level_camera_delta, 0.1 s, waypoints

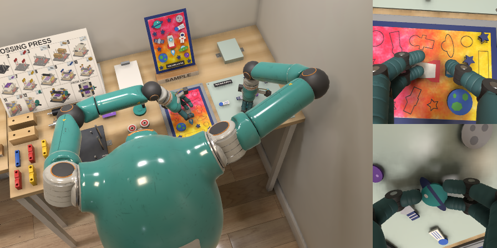R 195 1369 927, 0 100 1, -24 1 -97, 24, tips 0 -24 130, 12 17 130, -12 19 130. L -46 1330 886, 56 81 17, 28 1 -96, 26, tips 0 22 145, 12 -21 146, -12 -22 147. Base. Camera 1381, -4 85 53, 100 4 0

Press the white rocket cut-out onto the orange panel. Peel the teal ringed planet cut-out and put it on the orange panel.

R500500500500500500486t500504498i500496499m500497499 L498500500499500499501t500500500i500499500m500500500 B501500500
